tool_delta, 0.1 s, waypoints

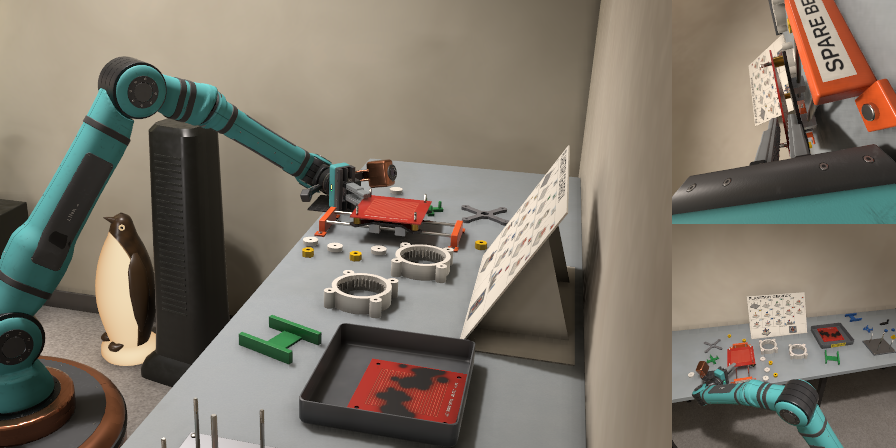R 77 626 1834, 54 2 -84, -1 100 2, 13. Base. Camera 687, 1 35 94, 100 -2 0

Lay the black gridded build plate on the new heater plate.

R500500471500500499500 B500500500
